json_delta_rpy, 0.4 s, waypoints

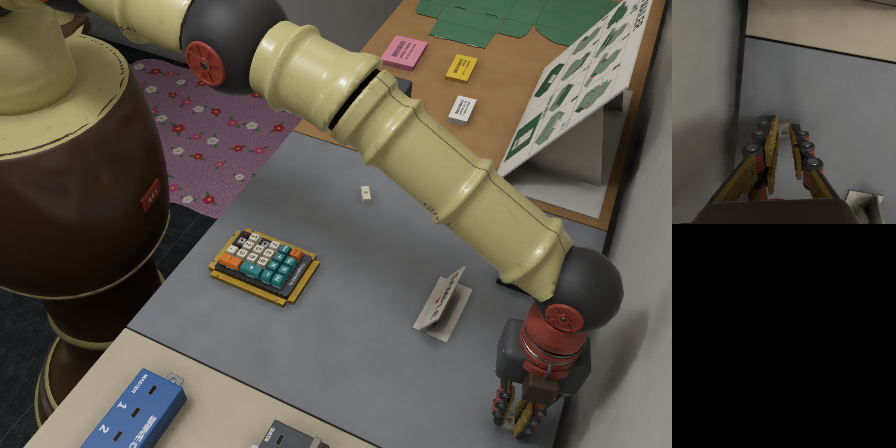R 836 -226 28, -1 0 -100, -100 -3 1, 14. Base. Camera 708 -622 779, -18 65 -74, 96 27 0

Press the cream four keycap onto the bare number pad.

{"arm": {"position": {"x": -43.6, "y": 19.6, "z": 41.8}, "rotation": {"roll": 0.0, "pitch": -0.1, "yaw": 19.0}, "grip": 0.08}, "base": {"forward": -0.1, "left": -0.2, "turn_left": 0.0}}
